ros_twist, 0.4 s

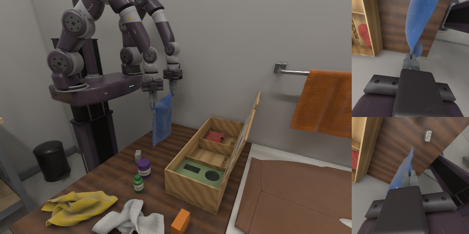R 341 14 260, 0 1 -100, -70 -71 -1, 5. L 340 198 278, 0 0 -100, -100 0 0, 3. Base. Camera 813 -585 532, -46 79 -41, 87 50 -1

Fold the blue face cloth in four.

right_twist: {linear: {x: 0.001, y: -0.008, z: 0.000}, angular: {x: -0.02, y: -0.02, z: -0.01}}
right_gripper: {position: 0.000}
left_twist: {linear: {x: 0.001, y: 0.001, z: 0.000}, angular: {x: 0.00, y: 0.00, z: 0.00}}
left_gripper: {position: 0.000}
cmd_vel: {linear: {x: 0.000, y: 0.000}, angular: {z: 0.000}}
